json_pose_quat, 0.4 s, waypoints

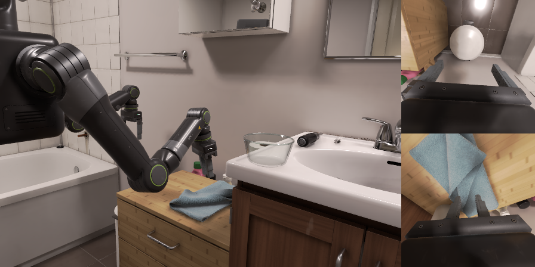R 571 -299 113, 18 -9 -98, 42 91 -1, 32. L 641 235 156, 0 0 -100, 0 100 0, 110. Camera -243 -932 479, 75 62 -21, 64 -77 3
{"right": {"position": [0.571, -0.299, 0.113], "rotation": [0.096, 0.211, 0.972, -0.028], "gripper": 0.032}, "left": {"position": [0.641, 0.235, 0.156], "rotation": [0.001, 0.000, -1.000, -0.001], "gripper": 0.110}}

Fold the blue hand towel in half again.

{"right": {"position": [0.538, -0.271, 0.115], "rotation": [0.128, 0.317, 0.939, 0.021]}}
